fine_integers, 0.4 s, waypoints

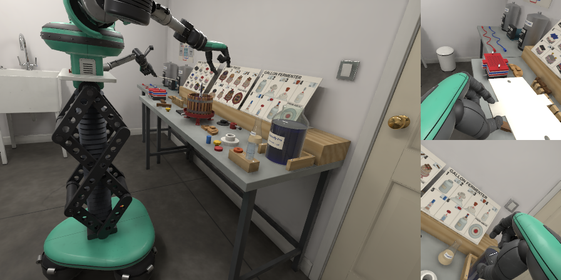R 466 -257 1148, 51 0 -86, 86 0 51, 32, tips 15 14 124, 15 79 125, 6 44 74, -10 40 66, -22 39 59. L 407 553 1024, 68 5 -74, 7 -100 0, 14, tips 17 -26 124, 15 -64 126, 6 -45 62, -10 -43 56, -22 -41 51. Base. Camera -55 -1081 1184, 49 80 -35, 87 -48 10
46582,-25693,114769,19239,19212,5285,3235,1485,1417,12391,1475,7915,12507,637,4391,7392,-983,4004,6568,-2176,3945,5921,40749,55325,102401,-29008,-996,-11334,1363,1667,-2593,12418,1520,-6409,12559,645,-4503,6240,-1050,-4308,5577,-2176,-4132,5120,0,0,0

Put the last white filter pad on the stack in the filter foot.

46529,-25696,114653,19291,19217,5255,3229,1492,1361,12379,1525,7965,12505,638,4391,7402,-992,4117,6458,-2134,3943,5857,40819,55240,102375,-28932,-1215,-11322,102,1767,-5893,11117,2129,-3214,11059,642,-4508,6237,-1075,-4345,5546,-2128,-4127,5121,665,9564,18
